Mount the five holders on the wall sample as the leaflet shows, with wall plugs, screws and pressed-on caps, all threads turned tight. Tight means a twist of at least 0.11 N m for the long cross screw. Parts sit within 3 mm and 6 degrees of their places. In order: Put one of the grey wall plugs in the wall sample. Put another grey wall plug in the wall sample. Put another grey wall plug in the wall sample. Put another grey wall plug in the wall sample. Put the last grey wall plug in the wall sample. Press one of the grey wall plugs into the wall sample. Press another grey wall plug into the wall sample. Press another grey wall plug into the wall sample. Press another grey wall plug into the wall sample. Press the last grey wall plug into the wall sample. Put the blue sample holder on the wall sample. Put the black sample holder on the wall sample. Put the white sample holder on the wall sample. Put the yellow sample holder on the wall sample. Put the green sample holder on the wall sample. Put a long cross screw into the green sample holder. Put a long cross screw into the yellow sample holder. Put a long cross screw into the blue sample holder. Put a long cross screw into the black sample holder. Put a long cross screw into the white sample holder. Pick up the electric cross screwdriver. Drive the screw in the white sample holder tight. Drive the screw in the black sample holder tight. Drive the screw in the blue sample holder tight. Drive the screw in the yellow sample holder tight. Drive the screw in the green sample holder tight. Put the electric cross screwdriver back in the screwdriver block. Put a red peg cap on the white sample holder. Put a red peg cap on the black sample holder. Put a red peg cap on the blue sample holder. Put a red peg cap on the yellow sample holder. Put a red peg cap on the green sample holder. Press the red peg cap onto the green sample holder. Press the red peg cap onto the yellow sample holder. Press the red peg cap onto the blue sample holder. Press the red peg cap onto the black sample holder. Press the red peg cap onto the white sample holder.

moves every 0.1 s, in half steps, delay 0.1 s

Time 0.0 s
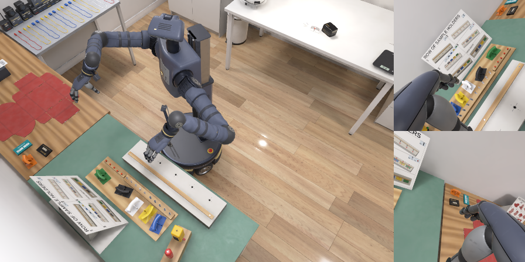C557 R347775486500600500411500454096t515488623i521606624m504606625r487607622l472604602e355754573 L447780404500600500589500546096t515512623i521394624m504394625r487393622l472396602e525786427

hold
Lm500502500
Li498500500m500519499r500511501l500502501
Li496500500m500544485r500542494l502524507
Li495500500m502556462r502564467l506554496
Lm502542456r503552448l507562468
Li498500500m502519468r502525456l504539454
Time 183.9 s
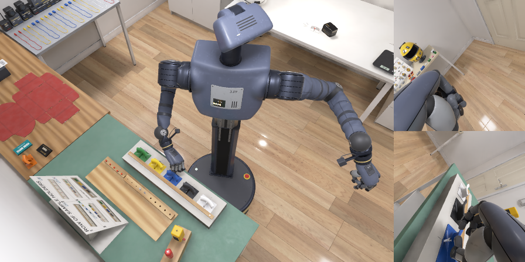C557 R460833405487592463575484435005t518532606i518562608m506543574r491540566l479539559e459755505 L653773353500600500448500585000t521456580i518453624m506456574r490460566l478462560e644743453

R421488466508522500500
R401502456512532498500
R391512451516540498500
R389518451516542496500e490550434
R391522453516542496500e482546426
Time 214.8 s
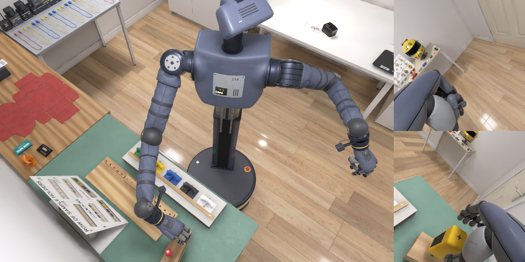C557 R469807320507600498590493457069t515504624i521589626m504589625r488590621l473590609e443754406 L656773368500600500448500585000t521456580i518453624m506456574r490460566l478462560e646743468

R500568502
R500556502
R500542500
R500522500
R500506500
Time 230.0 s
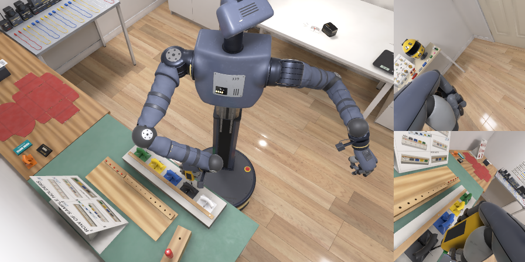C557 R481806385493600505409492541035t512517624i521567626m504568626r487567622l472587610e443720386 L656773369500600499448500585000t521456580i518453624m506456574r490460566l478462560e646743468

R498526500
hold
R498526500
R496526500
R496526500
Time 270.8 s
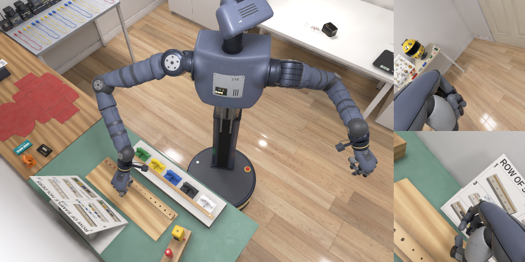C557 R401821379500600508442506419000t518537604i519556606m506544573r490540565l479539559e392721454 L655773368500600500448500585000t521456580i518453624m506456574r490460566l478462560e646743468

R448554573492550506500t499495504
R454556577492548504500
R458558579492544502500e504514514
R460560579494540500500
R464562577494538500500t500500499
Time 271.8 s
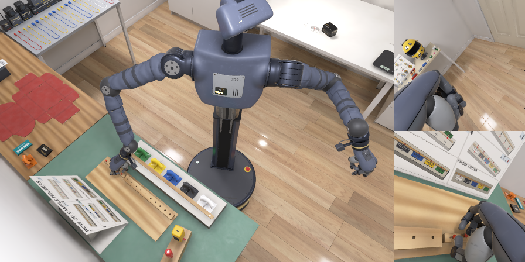C557 R385847409500600500408500462004t517533606i518561608m506544574r490540566l479539560e396732461 L656773368500600500448500585000t521456580i518453624m506456574r490460566l478462560e646743468

hold
R498516502
R494530504
R496530504
R498524502
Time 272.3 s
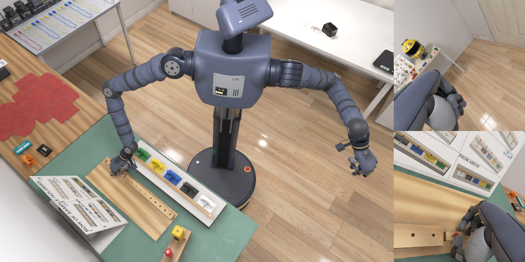C557 R384853409500600500408500461004t517533606i518561608m506544574r490540566l479539560e397735460 L655773368500600500448500585000t521456580i518453624m506456574r490460566l478462560e646743468

R498518500
R500510500
R500504500
hold
hold
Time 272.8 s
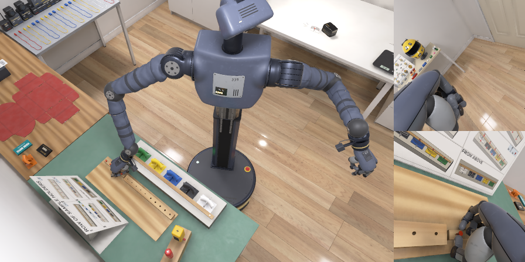C557 R384855409500600500408500461004t517533606i518561608m506544574r490540566l479539560e399738459 L656773368500600500448500585000t521456580i518453624m506456574r490460566l478462560e646743468

hold
R500500502
R500500504
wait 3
Rt500505500i501495500
hold
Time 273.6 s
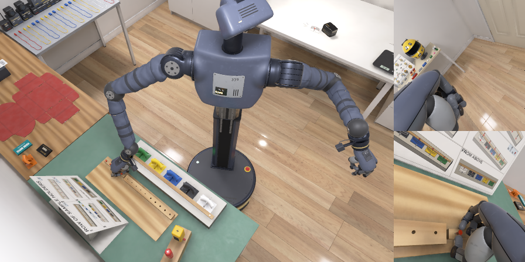C557 R384855410500600500408500461001t517535606i518559608m506544574r490540566l479539560e399738459 L656773368500600500448500585000t521456580i518453624m506456574r490460566l478462560e646743468

hold
Rt500497500i499500500
Rt500499499i500498499m500500498r500500498l500500498
Rm500500497r500500497l500500497
R500498500m500500497
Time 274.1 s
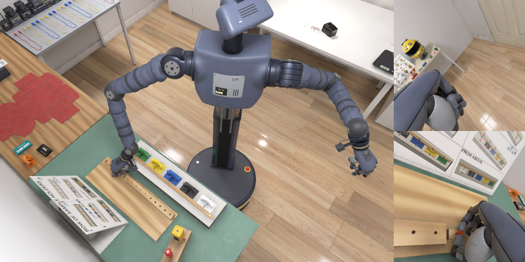C557 R384855410500600500408500461001t517535606i519557608m506544572r490540564l479539558e399738459 L656773368500600500448500585000t521456580i518453624m506456574r490460566l478462560e646743468

R500494500t500502499i500498499m500500497r500500497l501500498
R500488500m500500497r500501498l501501498
R500484500r500501498
R500478500
R500470500m500500499l500500499
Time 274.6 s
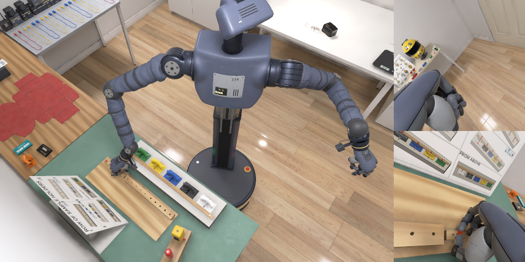C557 R384851410500600500408500461000t517535605i519556608m506544569r490541561l479540556e397735460 L656773368500600500448500585000t521456580i518453624m506456574r490460566l478462560e646743468

R498474500
R500488500t501502500
hold
hold
hold
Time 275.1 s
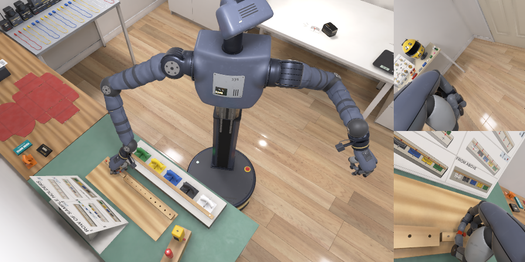C557 R383848410500600500408500461000t518535606i519556608m506544568r490541561l479540555e396732461 L656773368500600500448500585000t521456580i518453624m506456574r490460566l478462560e646743468

hold
hold
R502502500
hold
R500500500
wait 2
R520470493500492500500e490476500
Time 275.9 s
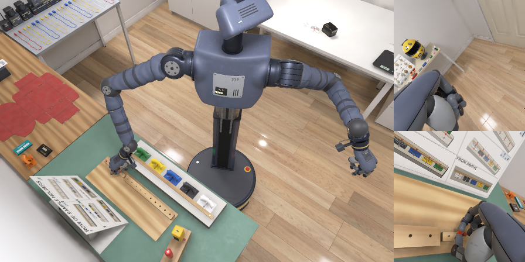C557 R384848410500600500408500461000t518535606i519556608m506544568r490541561l479540555e396732461 L656773368500600500448500585000t521456580i518453624m506456574r490460566l478462560e646743468

R542442481502480498500
R565430470508470498500
R583432462512460496500
R593438454516452494500
R599450450520448494500
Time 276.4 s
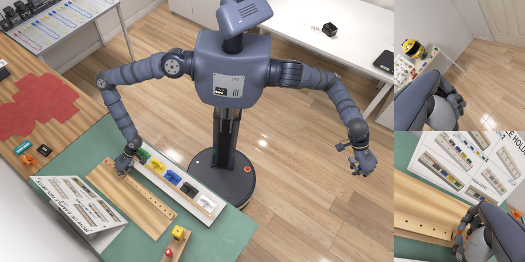C557 R403831402501600509424507435000t518535606i519556608m506544568r490541561l479540555e392723462 L656773368500600500448500585000t521456580i518453624m506456574r490460566l478462560e646743468

R603462449522446493500
R605470447522442491500e505510454
R605478447522440489500
R605484447520440487500
R603486447516440484500
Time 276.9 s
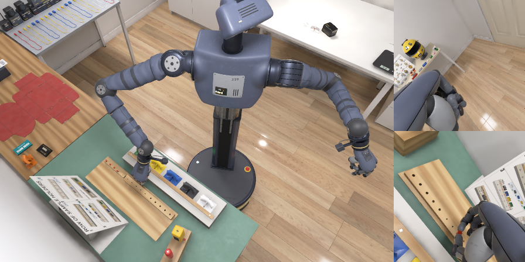C557 R432823388499596530470528409000t518535606i519556608m506544568r490541561l479540555e395727449 L656773368500600500448500585000t521456580i518453624m506456574r490460566l478462560e646743468

R603486447510440484500
R605492449506440484500
R605496451502442484500e532520427
R607502451498442486500e538520425
R609512451494442488500e546524425
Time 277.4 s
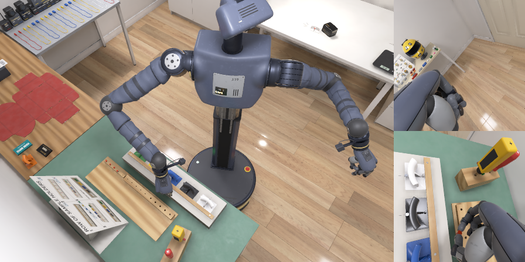C557 R461821374494594533528533410000t518535606i519556608m506544568r490541561l479540555e403733429 L655773368500600500448500585000t521456580i518453624m506456574r490460566l478462560e646743468

R609522453492446490500
R607532455492450492500
R603542459492454494500
R597550460492458496500
R575552470496468498500
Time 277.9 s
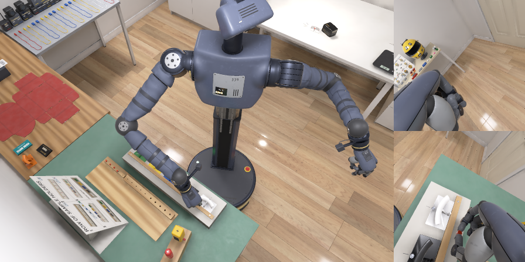C557 R492832360486597522570525433000t518535606i519556608m506544568r490541561l479540555e422742410 L656773368500600500448500585000t521456580i518453624m506456574r490460566l478462560e646743468

R548548481498480500500
R522530491498490500500
R506512498
hold
R500500502
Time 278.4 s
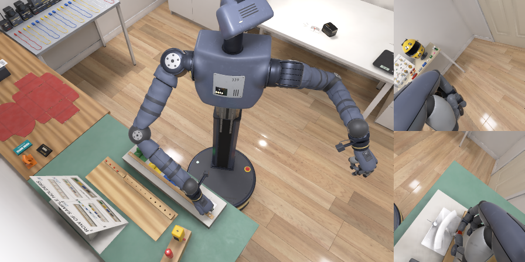C557 R496838359485597520575525438000t518535606i519556608m506544568r490541561l479540555e431746406 L655773368500600500448500585000t521456580i518453624m506456574r490460566l478462560e646743468

hold
hold
R502510496500498502500
R502518496500498504500
R502514498
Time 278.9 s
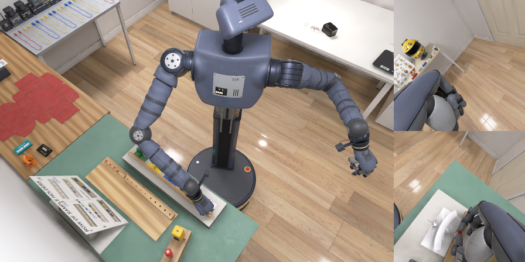C557 R497840358483597520575526439000t518535606i519556608m506544568r490541561l479540555e433747406 L656773368500600500448500585000t521456580i518453624m506456574r490460566l478462560e646743468

R502508498
hold
hold
Rt499502499
hold
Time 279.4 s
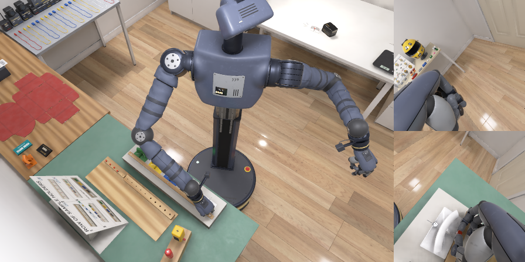C557 R497841358483597520575526439000t518535606i519556608m506544568r490541561l479540555e434748406 L656773368500600500448500585000t521456580i518453624m506456574r490460566l478462560e646743468

hold
hold
R498500500
R498502500502502500500
R498504500
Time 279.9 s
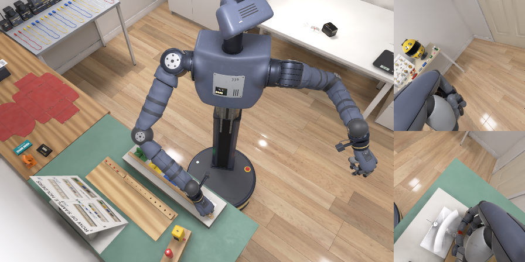C557 R497841358483596521574526438000t517536606i519556608m506544568r490541561l479540555e434748406 L656773368500600500448500585000t521456580i518453624m506456574r490460566l478462560e646743468

Re502496496
hold
R498500500
R498502502
R498502504
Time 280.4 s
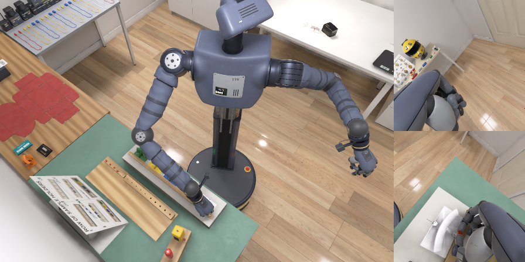C557 R497842358483596521574526438000t517536606i519556608m506544568r490541561l479540555e434747405 L656773368500600500448500585000t521456580i518453624m506456574r490460566l478462560e646743468

R498502502
R498502502
hold
R498502502
R498502500
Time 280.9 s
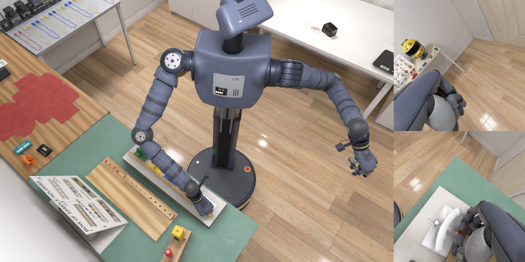C557 R496842358483596521574526438000t517536606i519557608m506544568r490541561l479540555e434747406 L656773368500600500448500585000t521456580i518453624m506456574r490460566l478462560e646743468

hold
hold
R500500502494500494500
R498502502490500488500
R498502502488500484500
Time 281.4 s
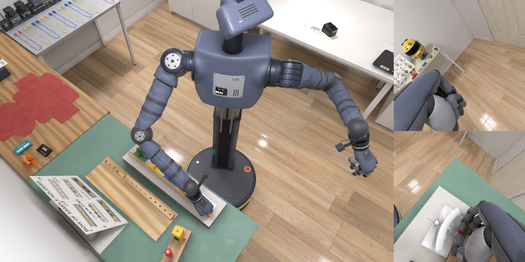C557 R496843358489598516576519437000t517536606i519557607m506544568r490541561l479540555e432748408 L656773368500600500448500585000t521456580i518453624m506456574r490460566l478462560e646743468

R498500502486500482500
R498502502484500482500
R498502502486500484500
R500500502492500490500
hold
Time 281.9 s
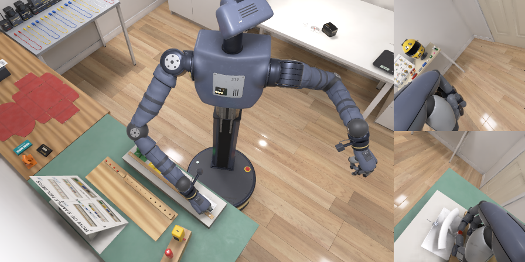C557 R496843358502600506577502436000t517536606i519557608m506544568r490541561l479540555e427750413 L656773368500600500448500585000t521456580i518453624m506456574r490460566l478462560e646743468

R500500500t501502499i500498500
hold
Ri500499500
Rt500501500
Rt499499500i500501499
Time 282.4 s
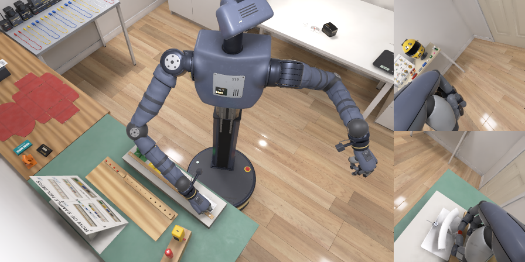C557 R497843358502600506577502436000t517536606i518557608m506544568r490541561l479540555e427750413 L656773368500600500448500585000t521456580i518453624m506456574r490460566l478462560e646743468

Rt500497500i500502499
Rt500496501i500504499
Rt500496500
Rt500498500i499503500m500500502r500500502l500500502
Rm500500504l500499502
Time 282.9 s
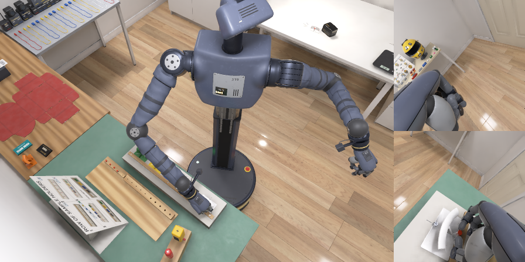C557 R496843358502600506577502436006t517531606i518561607m506544568r490541561l479540555e427750413 L656773368500600500448500585000t521456580i518453624m506456574r490460566l478462560e646743468

R500498500m500499504r500499503l500499503
R500488500i500501500m500499503r500500502
R500476500m500500502r500500502l500500502
R498462500m500501502r500500502
R498456500
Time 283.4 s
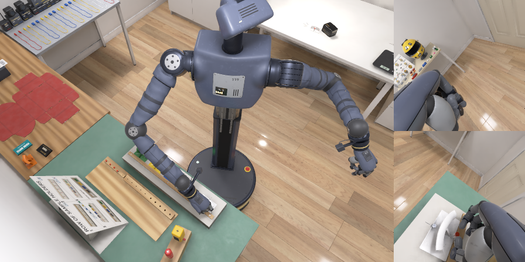C557 R496838358502600506577502436006t517531606i518563607m506543573r490540565l478539559e424748414 L656773368500600500448500585000t521456580i518453624m506456574r490460566l478462560e646743468

R500470500
R500490500
hold
R500500500
R498496502t501501500
R488474508t501504499i500497499m500500499r500500499
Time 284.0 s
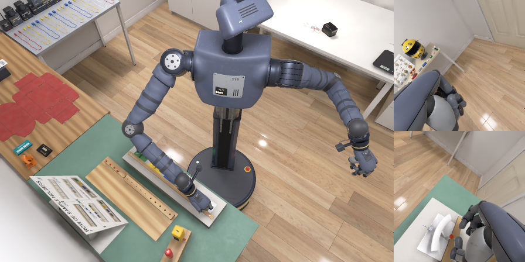C557 R496834358502600506577502436007t517531606i518563607m506544574r490540566l478539559e422747414 L656773368500600500448500585000t521456580i518453624m506456574r490460566l478462560e646743468

R470454515498506500500t500501500i500498500m500500501r499500500
R437452530498520500500t501505498i501495498m500500499r500500499
R407464546500532500500t500499501i500501501m500500501r500500501
R389478553500544500500t501503499i501496499m500500499r500500499l501500499
R383490557500552500500t499498501i499502501m500500501r500500501l501500501
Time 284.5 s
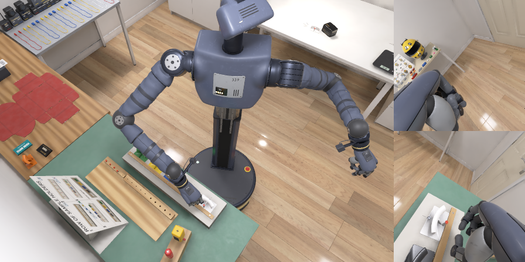C557 R480824366503600505564502423002t518535605i518560607m506544574r490540566l478539559e407742433 L656773368500600500448500585000t521456580i518453624m506456574r490460566l478462560e646743468

R382498559500558502500e455482613
R383504557498564502500l500500501e467480607
R387508555498566502500e478480597
R387510555500568502500t500499501e484478584
R389512553500568502500e488476568
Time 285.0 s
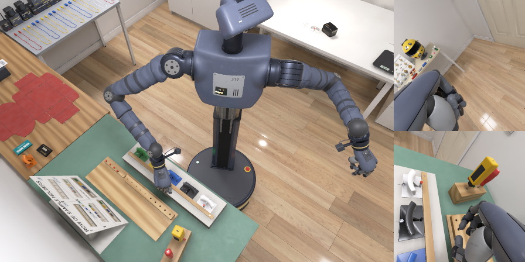C557 R445824383504600501504501400004t517533606i518561607m506544574r490540566l479539560e398736461 L656773368500600500448500585000t521456580i518453624m506456574r490460566l478462560e646743468

R391514553500568504500e493478554
R391516553500568504500e493476542
R391518553500568502500
R387520553500568502500
R385524555502568504500
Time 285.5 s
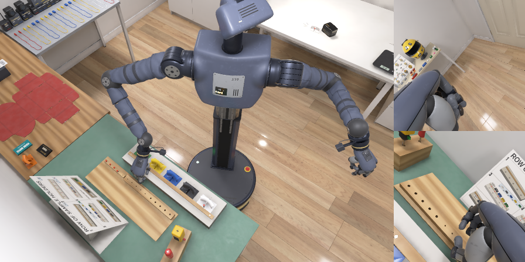C557 R418828396502600499449500414005t517533607i518561607m506544574r490540566l479539560e395729472 L656773368500600500448500585000t521456580i518453624m506456574r490460566l478462560e646743468

R385528555502562504500
R387534553502556502500
R391542553502550502500
R403552548502542502500
R431558534500528502500e514534494
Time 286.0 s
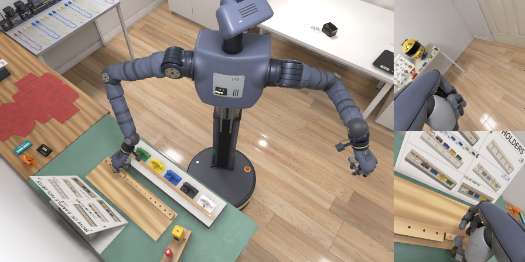C557 R386837410500600500412500453005t517533607i518561607m506544574r490540566l479539560e396730475 L656773368500600500448500585000t521456580i518453624m506456574r490460566l478462560e646743468

R459558521500512502500e516540492
R482538508502504500500
R496516502
R500502500
hold
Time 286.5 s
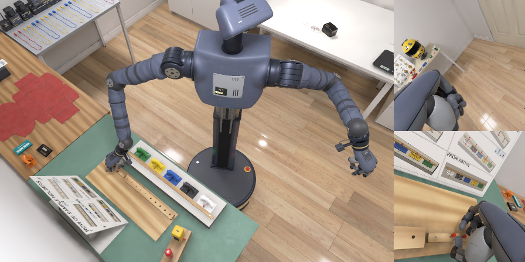C557 R378847414500600501408500462005t517533607i518561607m506544574r490540566l479539560e399736473 L655773368500600500448500585000t521456580i518453624m506456574r490460566l478462560e646743468

hold
hold
R496514500
R492528502
R494530502498500500500
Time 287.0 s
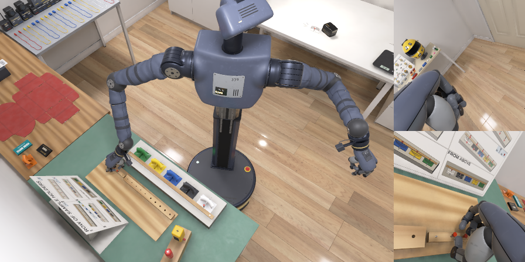C557 R377850414500600501408500462005t517533607i518561607m506544574r490540566l479539560e400739473 L656773368500600500448500585000t521456580i518453624m506456574r490460566l478462560e646743468

R496524502
R498518500
R500510500
R502504500
hold
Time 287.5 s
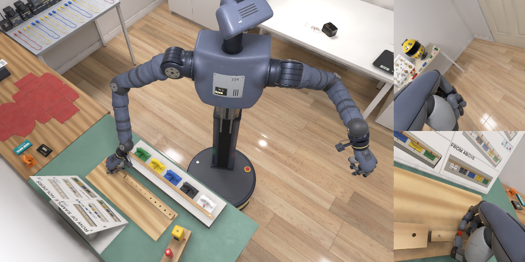C557 R377855414500600500408500462005t517533607i518561607m506544574r490540566l479539560e402742473 L656773368500600500448500585000t521456580i518453624m506456574r490460566l478462560e646743468

hold
Rt500505500i500496501
hold
Ri500495500
Rt501498500i501494500
Rt501499498i501498498m500500499r500500499l500500499
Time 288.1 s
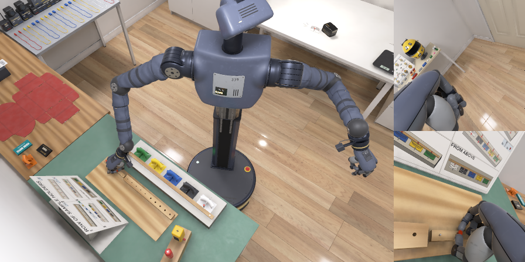C557 R377855414500600500408500462000t517536607i518557609m506544574r490540566l479539560e402742473 L656773368500600500448500585000t521456580i518453624m506456574r490460566l478462560e646743468

Rm500500497r500500497l500500498
Rt500504498i500498498l501500497
R500494500t500503499m500500497r500500497
R500488500m500500497r500500497l500501498
R500484500m500500497r500501498
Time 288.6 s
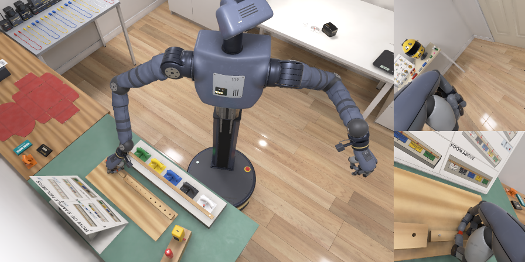C557 R377853414500600500408500462000t518536606i519556608m507544570r490540562l479540556e402741473 L656773368500600500448500585000t521456580i518453624m506456574r490460566l478462560e646743468

R500480500l500501499
R498470500r500501499l500500499
R500474500
R500486500
hold
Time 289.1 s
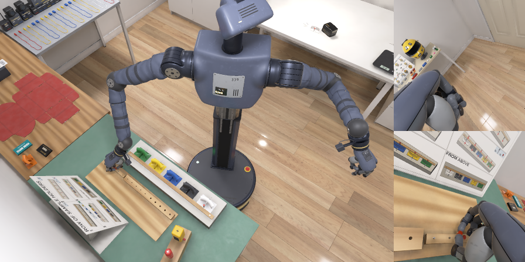C557 R377848414500600500408500462000t518536606i519556608m507544569r490541561l478540555e399736474 L656773368500600500448500585000t521456580i518453624m506456574r490460566l478462560e646743468

hold
hold
R512470494500494500500
R530440487500486500500
R563434476502470496500
R593442464504454492500
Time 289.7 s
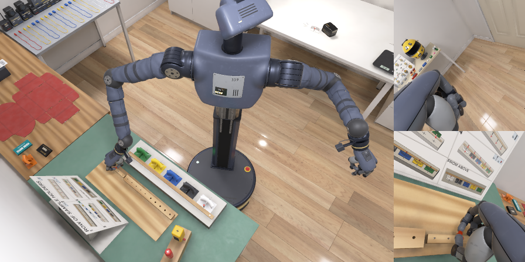C557 R382839412500600500411500455000t518536606i519556608m507544569r490541561l478540555e395728475 L655773368500600500448500585000t521456580i518453624m506456574r490460566l478462560e646743468

R605456459504442492500
R607468457504434492500
R603478459506432492500
R597482458508432492500
R595486460508430492500e499506472
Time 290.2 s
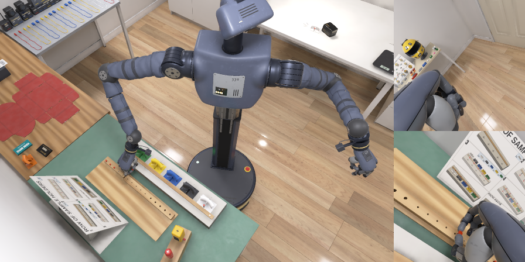C557 R410829402505600507451509413000t518536606i519556608m507544569r490541561l478540555e394724472 L656773368500600500448500585000t521456580i518453624m506456574r490460566l478462560e646743468

R595488460508430494500e499510464
R593490460508432496500
R595492460508432496500
R597494460510432498500
R601498461510432500500
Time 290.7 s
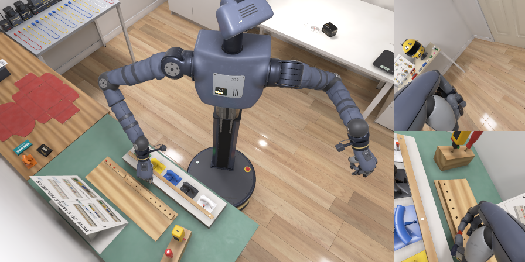C557 R439826390499598519521519404000t518536606i519556608m507544569r490541561l478540555e395731459 L656773368500600500448500585000t521456580i518453624m506456574r490460566l478462560e646743468

R607502459508430502500
R613506457508432502500
R611518457508440504500
R603532461506450504500e560548405
R573546472504466502500
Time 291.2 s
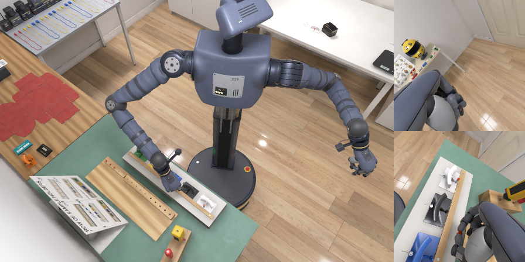C557 R466829380485596522567526430000t518536606i519556608m507544569r490541561l478540555e407744435 L656773368500600500448500585000t521456580i518453624m506456574r490460566l478462560e646743468

R540552485502484500500
R516536496500494500500
R504514500
hold
hold
